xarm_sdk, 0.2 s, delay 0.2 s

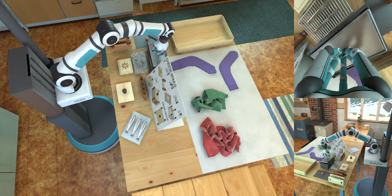R 693 132 119, -18 9 -98, 97 -14 -19, 13, tips 0 -10 145, 10 -2 147, 9 14 147, -8 15 147, -8 -1 150. Base. Camera 335 -633 1252, 14 36 -92, 95 -32 2
arm.set_servo_cartesian([693.5, 131.7, 119.2, -169.2, -3.6, 81.2])
arm.set_gripper_position(72)
arm.move_thumb(0.0, -10.3, 145.0)
arm.move_index(9.6, -1.8, 147.4)
arm.move_middle(8.6, 14.2, 147.0)
arm.move_ring(-8.4, 14.9, 147.3)
arm.move_little(-7.8, -0.7, 150.5)
base.move(0.0, 0.0, 0.0)

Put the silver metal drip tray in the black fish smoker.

arm.set_servo_cartesian([693.3, 129.7, 106.1, -169.7, -3.1, 81.3])
arm.set_gripper_position(2)
arm.move_thumb(0.0, -7.9, 143.6)
arm.move_index(4.8, 2.3, 144.4)
arm.move_middle(5.1, 7.9, 143.9)
arm.move_ring(-6.0, 8.1, 144.1)
arm.move_little(-3.0, 5.0, 147.4)
base.move(0.0, -0.2, 0.0)
